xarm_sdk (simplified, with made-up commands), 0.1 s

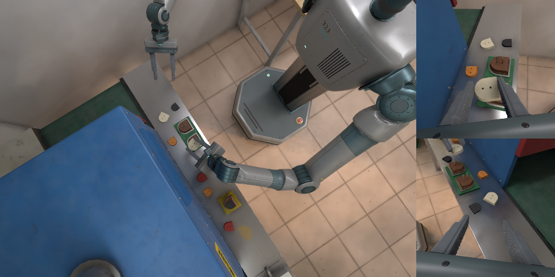R 594 -344 135, 39 56 -73, 82 -57 0, 68. L 652 -12 106, 22 -66 -72, -95 -32 -1, 49. Base. Camera 640 80 1143, -6 -8 -100, -84 54 1
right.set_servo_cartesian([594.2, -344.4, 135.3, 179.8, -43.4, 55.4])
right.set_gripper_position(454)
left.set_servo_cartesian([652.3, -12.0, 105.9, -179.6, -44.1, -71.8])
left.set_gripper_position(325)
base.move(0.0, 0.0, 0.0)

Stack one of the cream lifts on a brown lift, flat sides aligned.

right.set_servo_cartesian([594.1, -344.6, 135.3, 179.9, -43.4, 55.4])
left.set_servo_cartesian([643.8, -24.6, 106.0, -179.7, -43.9, -85.7])
left.set_gripper_position(260)
base.move(0.0, 0.2, 0.0)
